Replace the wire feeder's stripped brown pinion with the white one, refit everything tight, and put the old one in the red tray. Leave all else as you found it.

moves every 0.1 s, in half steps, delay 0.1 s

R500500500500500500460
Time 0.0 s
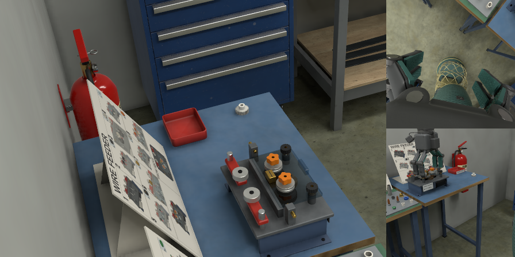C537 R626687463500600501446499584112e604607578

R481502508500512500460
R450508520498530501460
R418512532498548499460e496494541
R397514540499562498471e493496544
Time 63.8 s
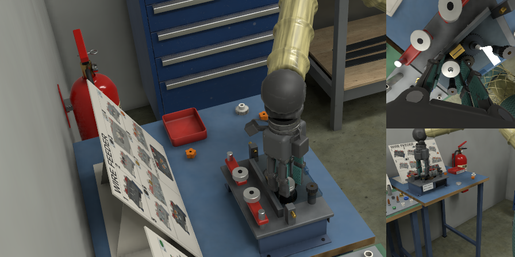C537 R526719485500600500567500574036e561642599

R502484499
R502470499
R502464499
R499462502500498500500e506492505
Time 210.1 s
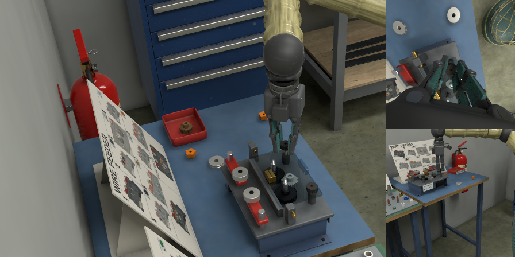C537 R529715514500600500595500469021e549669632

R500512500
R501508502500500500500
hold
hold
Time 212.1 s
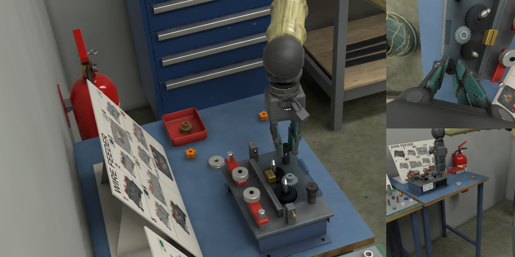C537 R529717514500600500400500500021e558650630

R499502498500608500500e522464489
R499502498500610500500
R499502498500612500500e525460486
R499502498500612500500
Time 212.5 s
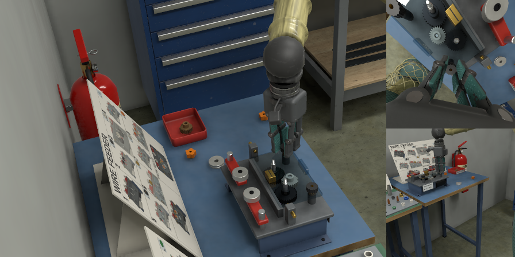C537 R530717514500600500431500573021e563642628

R499502498500612500500e531456480
R499502498500612500500
R500502500500612500500e536454474
R500500500500614500500
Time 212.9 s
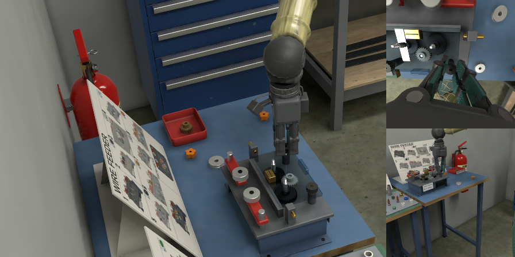C537 R530717514500600500508500600021e570632624

R500500500500616500500e542450466
R500500500500616500500
R500500500500616500500e551450455
R500500500502606499500
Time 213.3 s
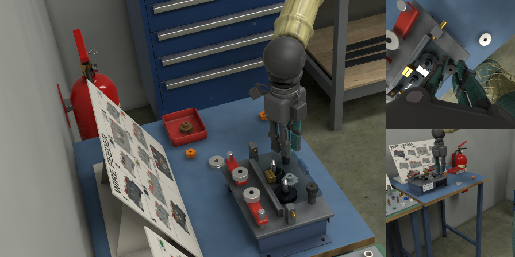C537 R529717514500600499581500559021e579622617

R500500500502564499500
R500500500500522500500
Re498502501
hold
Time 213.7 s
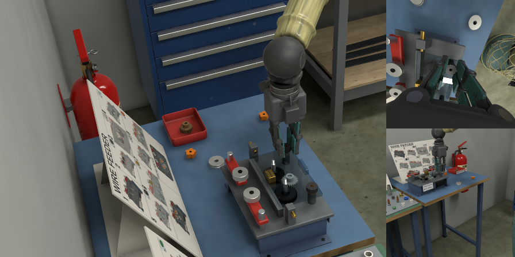C537 R529717514500600500597500522021e586615610

hold
R500500500502450499511e474522523
R500500500502400499500
R500500500500380500500e446552548
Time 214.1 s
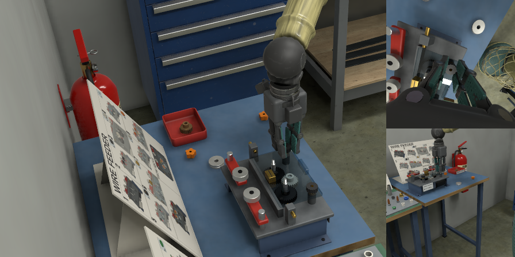C537 R529717514500600500589500546026e584617612

R502500499500380500500e447556546
R502500499500384500500
R500500500500384500500e456552534
R500500500500384500500
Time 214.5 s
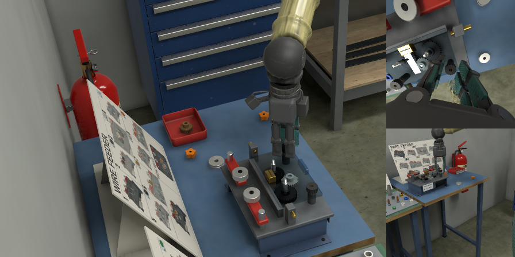C537 R529717514500600500521500598032e574628621

R500502500500386500500e461552524
R501500498500388500500
R500500500500392500500e470544518
R500500500500392500500
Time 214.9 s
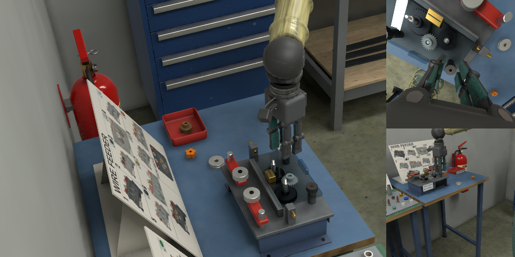C537 R529717514500600500440500580032e565639627

R500502500500392500500e474542512
R501500498500392500500
R502500499500390500500e476540510
R502498499500390500500
